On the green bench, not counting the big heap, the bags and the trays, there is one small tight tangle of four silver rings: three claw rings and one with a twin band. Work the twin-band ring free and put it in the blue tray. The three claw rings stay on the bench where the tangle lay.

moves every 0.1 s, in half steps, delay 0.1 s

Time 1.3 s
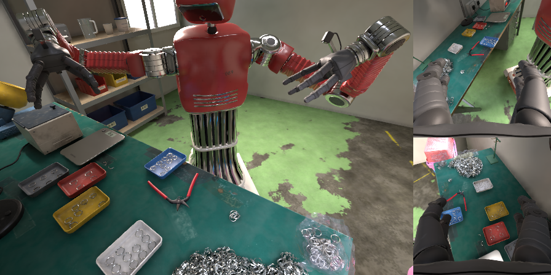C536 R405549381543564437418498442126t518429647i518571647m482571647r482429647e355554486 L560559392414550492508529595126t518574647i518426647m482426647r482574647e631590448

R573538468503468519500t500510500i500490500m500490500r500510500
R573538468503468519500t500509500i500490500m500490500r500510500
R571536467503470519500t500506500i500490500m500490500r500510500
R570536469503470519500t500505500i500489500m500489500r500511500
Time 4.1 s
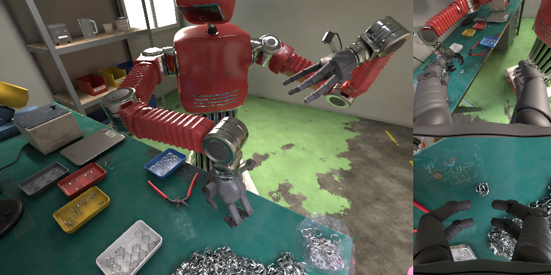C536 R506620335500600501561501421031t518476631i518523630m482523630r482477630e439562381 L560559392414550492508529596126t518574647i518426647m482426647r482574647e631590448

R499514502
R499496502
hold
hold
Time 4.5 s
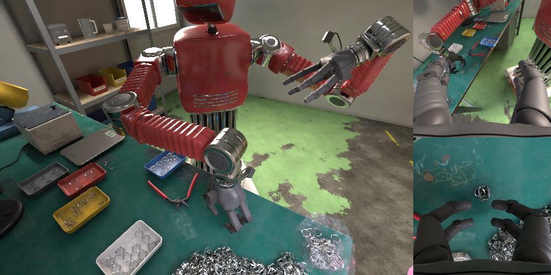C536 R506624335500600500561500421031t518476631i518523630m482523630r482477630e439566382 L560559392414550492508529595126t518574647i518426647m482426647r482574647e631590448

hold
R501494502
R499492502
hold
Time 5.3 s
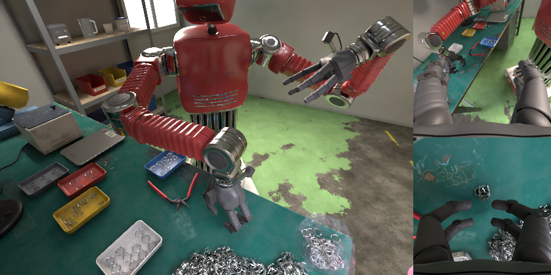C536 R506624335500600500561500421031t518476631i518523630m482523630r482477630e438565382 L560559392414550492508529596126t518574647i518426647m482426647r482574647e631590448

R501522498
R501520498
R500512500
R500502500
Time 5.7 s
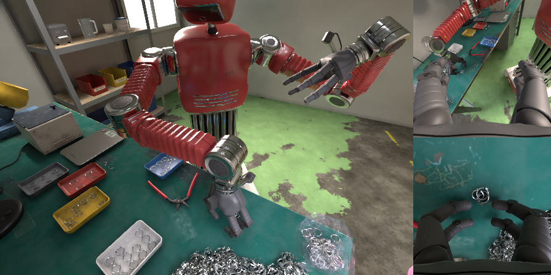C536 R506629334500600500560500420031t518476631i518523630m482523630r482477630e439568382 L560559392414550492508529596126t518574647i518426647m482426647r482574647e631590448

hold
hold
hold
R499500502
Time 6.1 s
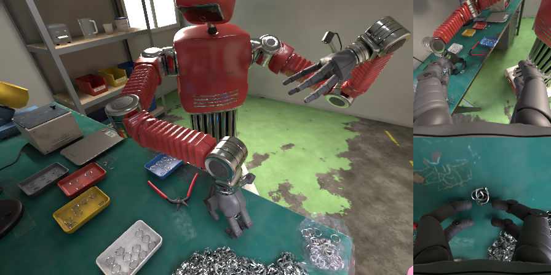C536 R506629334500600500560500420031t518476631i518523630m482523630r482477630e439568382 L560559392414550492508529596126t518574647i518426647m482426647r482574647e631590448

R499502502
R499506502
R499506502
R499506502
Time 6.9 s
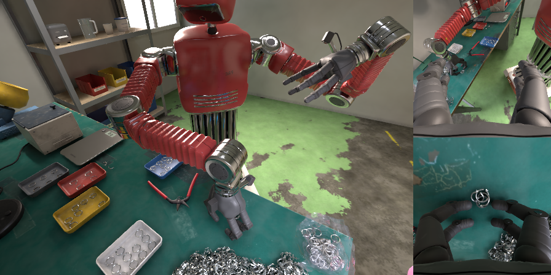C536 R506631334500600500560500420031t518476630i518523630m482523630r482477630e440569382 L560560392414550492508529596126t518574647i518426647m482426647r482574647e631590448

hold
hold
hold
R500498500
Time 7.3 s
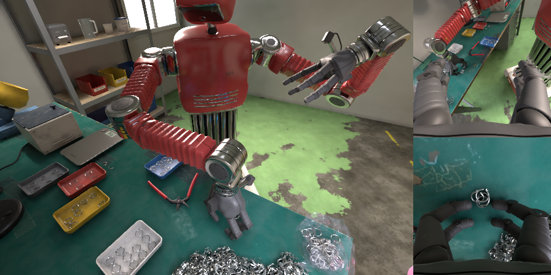C536 R506631334500600500560500420031t518476630i518523630m482523630r482477630e439569382 L560559392414550492508529596126t518574647i518426647m482426647r482574647e631590448

R500500500
R500502500
R499496502
hold
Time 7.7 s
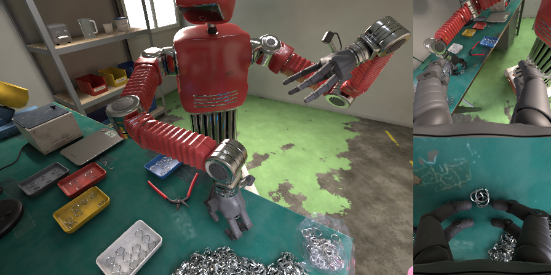C536 R506631334500600500560500420031t518476630i518523630m482523630r482477630e440569382 L560559392414550492508529595126t518574647i518426647m482426647r482574647e631590448

hold
hold
hold
hold
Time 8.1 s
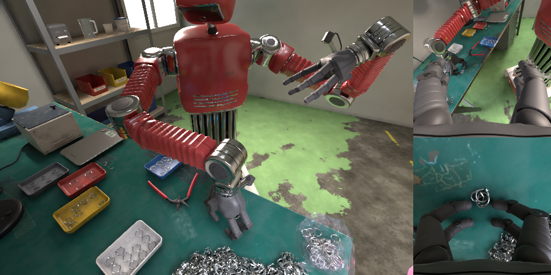C536 R506631334500600500560500420031t518476630i518523630m482523630r482477630e439569382 L560559392414550492508529596126t518574647i518426647m482426647r482574647e631590448

Rt500501500i500499500m500499500r500501500
Rt500505500i500496500m500496500r500504500
Ri500495500m500495500r500505500
Rt500504500i500495500
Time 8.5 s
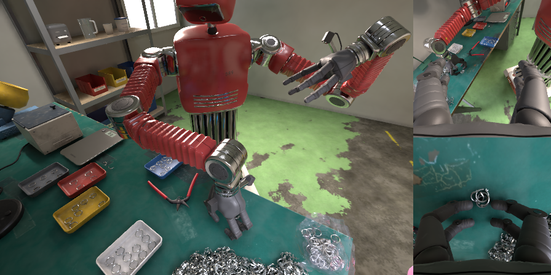C536 R506631334500600500560500420026t518479630i518521630m482521630r482479630e439569382 L560559392414550492508529596126t518574647i518426647m482426647r482574647e631590448

Rt500502500i500495500m500495500r500505500
Rt500502500i500495500m500495500r500505500
Rt500503500i500495500
Rt500503500i500495500m500495500r500505500
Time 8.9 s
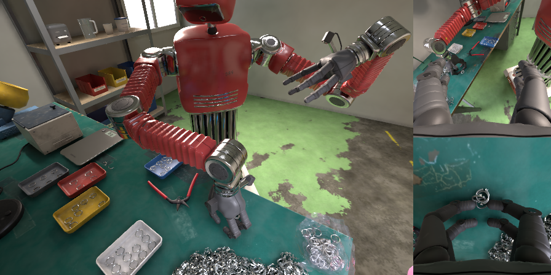C536 R506631334500600500560500420017t518482630i518516630m482516630r482484630e439569382 L560559392414550492508529596126t518574647i518426647m482426647r482574647e631590448

Rt500499500i500501500m500495500r500505500
hold
Rm500495500r500505500
Rt500499500m500495500r500505500
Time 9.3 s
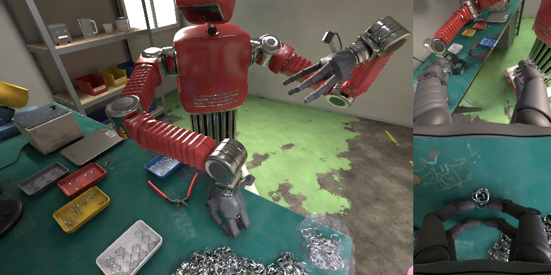C536 R506631334500600500560500420018t518482631i518516631m482511630r482489630e439569382 L560559392414550492508529596126t518574647i518426647m482426647r482574647e631590448

Rr500505500
Rt500502500m500498500r500502500
Rt500505498i500496498m500497498r500502498
Rt500503500i500499500m500499500r500501500
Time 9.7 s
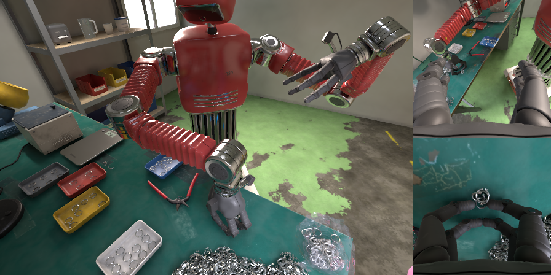C536 R506631334500600500560500420018t518482631i518516631m482507631r482493631e439569382 L560559392414550492508529596126t518574647i518426647m482426647r482574647e631590448

hold
Rt500503499i500496498m500497498r500504498
Rm500496498
Rt500504499i500495498m500495498r500505498
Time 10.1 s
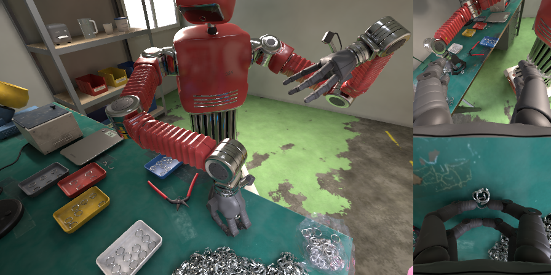C536 R506631334500600500560500420016t518484630i518516631m482507630r482494630e439569382 L560559392414550492508529596126t518574647i518426647m482426647r482574647e631590448

Rr500504498
hold
hold
hold
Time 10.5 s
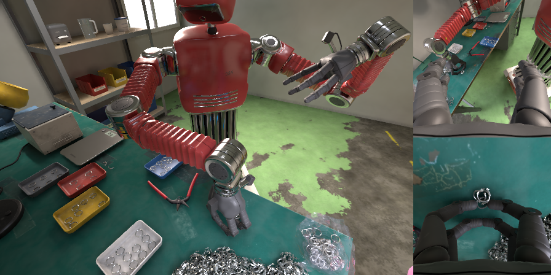C536 R506631334500600500560500420015t518485631i518516631m482506631r482494630e439569382 L560559392414550492508529596126t518574647i518426647m482426647r482574647e631590448

hold
R500500500
hold
hold
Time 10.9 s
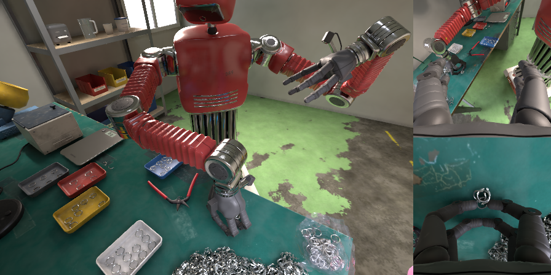C536 R506631334500600500560500420012t518486630i518514630m482506631r482494630e439569382 L560559392414550492508529595126t518574647i518426647m482426647r482574647e631590448

Rt500502499i500497499m500495498r500505498
hold
Rr500506498
Rt500501500m500494498
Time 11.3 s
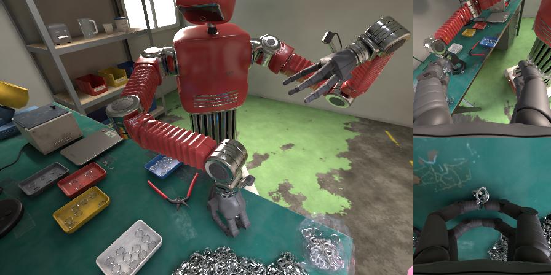C536 R506631334500600500560500420006t518489629i518511629m482506630r482494630e440569382 L560559392414550492508529596126t518574647i518426647m482426647r482574647e631590448

Rt500503501i500499502m500498500r500502500
Rt500504502i500497502
Rt500504501
Rt500505501i500502501
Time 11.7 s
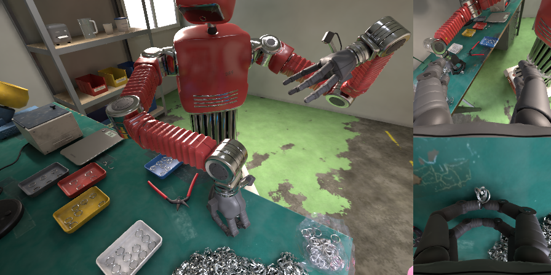C536 R506631334500600500560500420002t518492631i518509630m482506631r482494631e440569382 L560559392414550492508529595126t518574647i518426647m482426647r482574647e631590448

Rt500501499i500498499m500496498r500504498
Rt500501498i500496497m500494497r500506497
hold
Rt500502499i500496499
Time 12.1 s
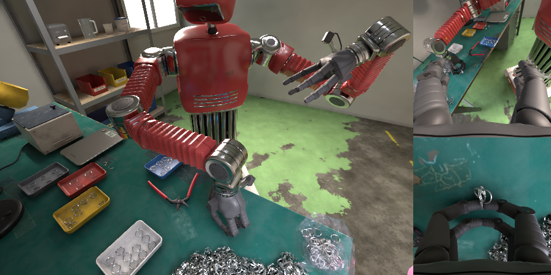C536 R506631334500600500560500420000t518494630i518508630m482506631r482494631e440569382 L560559392414550492508529596126t518574647i518426647m482426647r482574647e631590448

hold
hold
hold
hold
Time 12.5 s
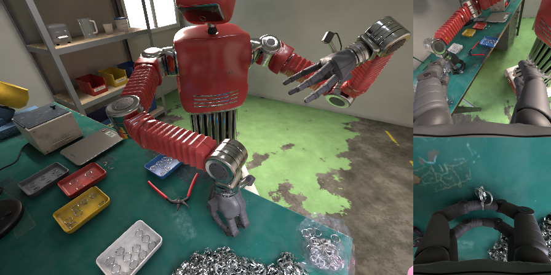C536 R506631334500600500560500420000t518494630i518508630m482506631r482494631e440569382 L560559392414550492508529596126t518574647i518426647m482426647r482574647e631590448

Ri500497498
hold
hold
R499496502t500503498i500495497m500492496r500508496
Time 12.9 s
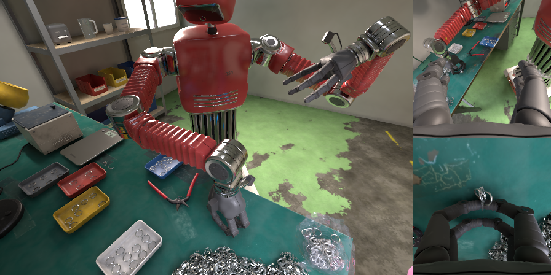C536 R506631334500600500560500420000t518494630i518508630m482506631r482494631e440569382 L560559392414550492508529596126t518574647i518426647m482426647r482574647e631590448

R499492502t500507495i500489493m500486491r500514491
R499486502t500511492i500483488m500480486r500520486
R499482502t500512491i500482487m500479485r500521485
R499480502
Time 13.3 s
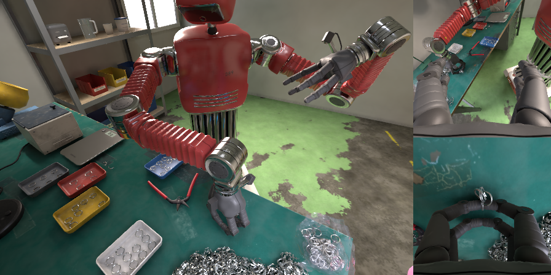C536 R506629334500600500560500420000t518494630i518508630m482506631r482495631e439568382 L560559392414550492508529596126t518574647i518426647m482426647r482574647e631590448

R500480500
R500480500
R499478502
R499478502
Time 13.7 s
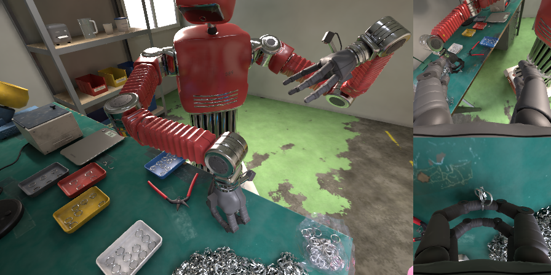C536 R506626334500600500560500420000t518494630i518508630m482506631r482495631e439567382 L560559392414550492508529596126t518574647i518426647m482426647r482574647e631590448

R500476500
R500476500
R499478502
R499486502
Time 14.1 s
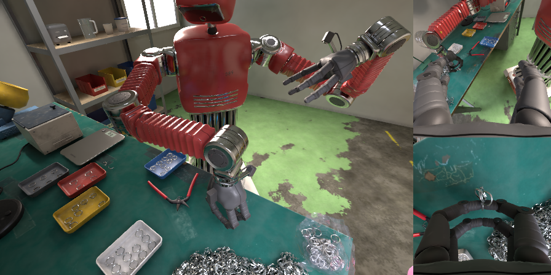C536 R506621334500600500560500420000t518494630i518508630m482506631r482495631e439564382 L560559392414550492508529596126t518574647i518426647m482426647r482574647e631590448

hold
hold
R499498502
hold
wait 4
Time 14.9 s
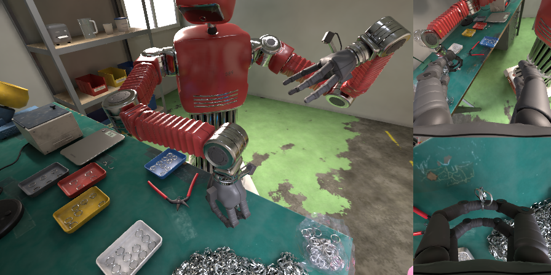C536 R506621334500600500560500420000t518494630i518508630m482506631r482495631e439564382 L560559392414550492508529596126t518574647i518426647m482426647r482574647e631590448

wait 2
Rm500480485r500520485
Ri500481486m500480484r500520484
R499496502501500498500 L498500499t500498500i500502500m500502500r500498500
R499498502506504491500m500479484 L491512485502498501500t500495500i500505500m500505500r500495500
R499498502512510485500t500512492r500521485 L485524469504496501500t500492500i500508500m500508500r500492500
R498500501515512481500 L484530460506496502500t500490500i500510500m500510500r500490500
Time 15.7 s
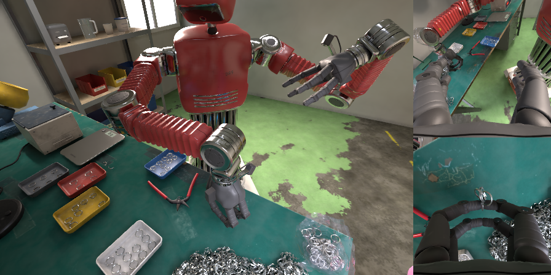C536 R506621334504600503559500419000t518494630i518508630m482506631r482495631e438564382 L559561390414550492507528596125t518570647i518430647m482430647r482570647e631590448

R497498503514512479500 L484532460506496502500t500490500i500511500m500511500r500489500
R497498503514512479500 L484532460506496500500t500492500i500511500m500511500r500489500
R499498504516512479500 L481532462506496500500t500494500i500511500m500511500r500489500
R499498504516512479500 L483532462506496502500t500495500i500511500m500511500r500489500
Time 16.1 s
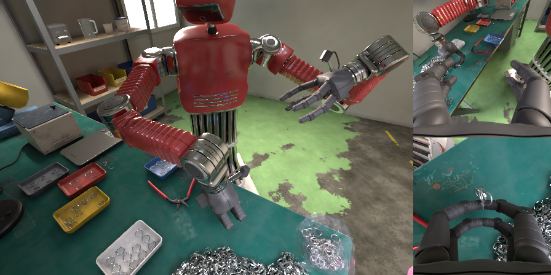C536 R506621335520597513551501414000t518494630i518508630m482506631r482495631e434568382 L556569381414550492504523597099t518558647i518443647m482443647r482557647e627593444

R499500504514512479500 L484532460506496502500t500494500i500511500m500511500r500489500
R499498504514512479500 L484530460506494502500t500493499i500511495m500511495r500489495
R501498504516510479500 L483530462506494502500t500492500i500511491m500511491r500489491
R499498504516510479500 L483532462504496499500t500492499i500511487m500511487r500489487
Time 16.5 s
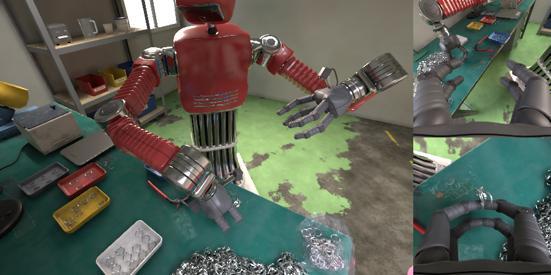C536 R507621336536591521544503410000t518494630i518508630m482506631r482495631e430572383 L552576372413549492501518598077t518550646i518457644m482457644r482542644e622595440

R501500504514512479500 L484532460504496499500t500491496i500510488m500510488r500490488
R499498504514512479500 L484530460506496502500t500491492i500510492m500510492r500490492
R501498504516512479500 L483530462506496502500t500491489i500510496m500510496r500490496
R501498504516512479500 L481532462506494502500t500491488i500510499m500510499r500490499
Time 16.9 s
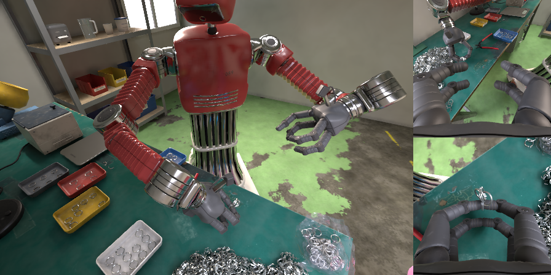C536 R507621336551581527537507407000t518494630i518508630m482506631r482495631e427577385 L548584363413549492499514599052t518539641i518471631m482471631r482529631e618597436

R501498504514512479500 L481530462506494502500t500491492i500511500m500511500r500489500
R501498504514512479500 L481532462506496500500t500492496i500505500m500505500r500495500
R501498504515510481500 L479532463504496499500t500493499i500505500m500505500r500495500
R501498504515510481500 L478532465504496501500t500494500i500503500m500503500r500497500
